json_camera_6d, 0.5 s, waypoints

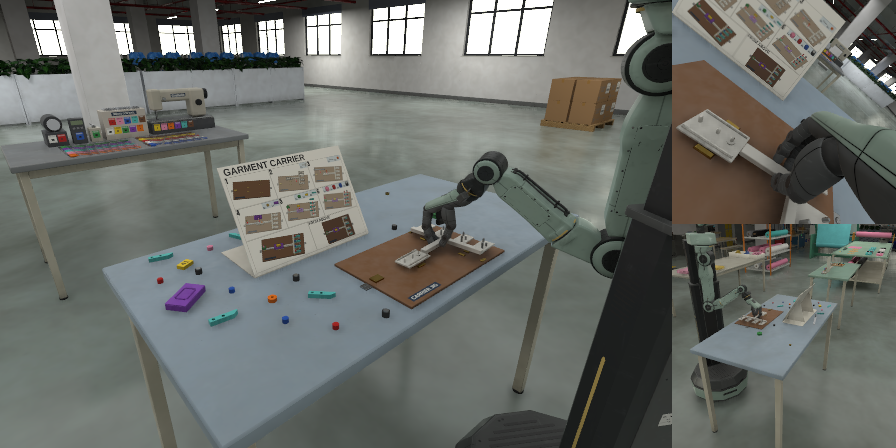R 297 44 1150, 3 93 38, -66 -27 70, 13, tips 20 39 148, 32 70 151, 8 71 149, -14 52 67. Base. Camera 1387, 0 -92 -40
{"arm": {"position": [0.297, 0.044, 1.150], "rotation": [-0.750, 0.268, -0.605, -0.661, -0.268, 0.701], "gripper": 0.013, "thumb": [0.020, 0.039, 0.148], "index": [0.032, 0.070, 0.151], "middle": [0.008, 0.071, 0.149], "ring": [-0.014, 0.052, 0.067]}, "base": [0.000, 0.000, 0.000]}

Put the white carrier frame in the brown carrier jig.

{"arm": {"position": [0.299, 0.046, 1.152], "rotation": [-0.754, 0.247, -0.609, -0.657, -0.283, 0.699], "gripper": 0.000, "thumb": [0.024, 0.058, 0.142], "index": [0.029, 0.059, 0.146], "middle": [0.008, 0.063, 0.145], "ring": [-0.014, 0.052, 0.067]}, "base": [0.000, 0.000, 0.000]}
